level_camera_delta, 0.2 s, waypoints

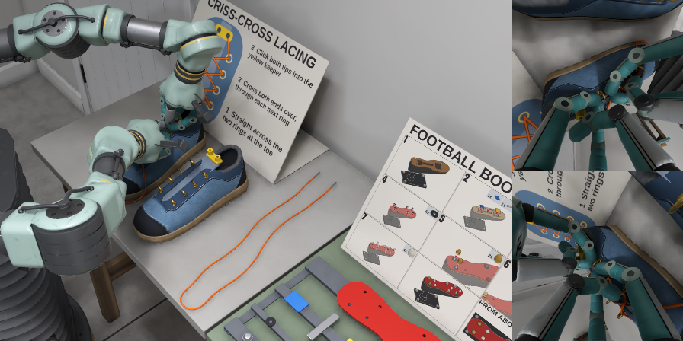R -202 889 1031, 24 52 82, -51 79 -34, 8, tips 0 24 113, 6 1 145, -6 2 144. L -187 889 1055, -33 94 3, -40 -11 -91, 11, tips 0 -28 101, 3 -1 143, -9 -4 145. Base. Camera 1000, 0 70 72, 100 0 0

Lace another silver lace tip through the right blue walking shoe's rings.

R500500500500500500492t500500498i495499497m504499498 L500502497499500500499t500500500i486502492m510504495 B500500500
